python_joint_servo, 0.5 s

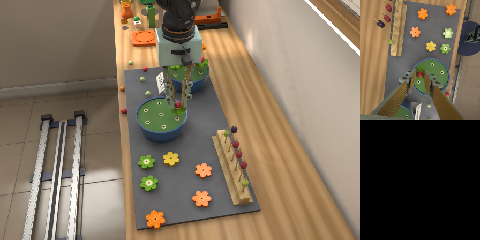R joints -33 39 106 0 35 -57, 662 404 960, 0 0 -100, -100 0 0, 29. Torso joints 153. Camera 534 -356 1648, 12 69 -71, 99 -17 1
arm.servo_j([-0.569, 0.682, 1.848, -0.001, 0.616, -1.003])
arm.gripper.move(0.029)
torso.move(0.153)

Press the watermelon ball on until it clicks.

arm.servo_j([-0.567, 0.662, 1.842, -0.001, 0.641, -1.005])
